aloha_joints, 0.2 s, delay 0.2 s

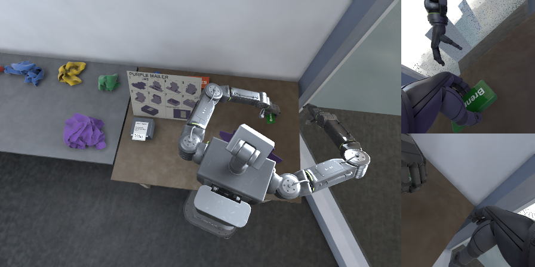R joints 95 53 -125 84 98 -17 3, 607 -284 101, 6 9 -99, 90 42 9, 81, tips 12 -11 103, 18 89 104, 3 89 105, -11 90 102, -24 88 86. L joints 79 10 -106 74 84 -31 -1, 540 -101 67, 2 -1 -100, -39 92 -2, 43, tips 13 -9 104, 18 -65 105, 3 -65 105, -11 -64 102, -23 -62 92. Torso joints 732. Base. Camera -182 40 1374, 32 15 -94, 40 -92 -1
[1.386, 0.172, -1.857, 1.286, 1.471, -0.546, -0.019, 0.54, 0.013, -0.009, 0.104, 0.018, -0.065, 0.105, 0.003, -0.065, 0.105, -0.011, -0.064, 0.102, -0.023, -0.062, 0.092, 1.662, 0.932, -2.181, 1.468, 1.713, -0.305, 0.051, 1.00, 0.012, -0.011, 0.103, 0.018, 0.089, 0.104, 0.003, 0.089, 0.105, -0.011, 0.090, 0.102, -0.024, 0.088, 0.086, 0.732, 0.000, 0.000, 0.000]

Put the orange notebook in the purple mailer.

[1.504, 0.536, -1.843, 1.790, 1.533, -0.579, -0.217, 0.35, 0.013, -0.020, 0.104, 0.018, -0.059, 0.104, 0.004, -0.063, 0.105, -0.011, -0.062, 0.102, -0.023, -0.062, 0.092, 1.659, 0.932, -2.181, 1.466, 1.715, -0.303, 0.048, 1.00, 0.012, -0.011, 0.103, 0.018, 0.089, 0.104, 0.003, 0.089, 0.106, -0.011, 0.090, 0.102, -0.023, 0.088, 0.085, 0.733, 0.000, 0.000, 0.000]
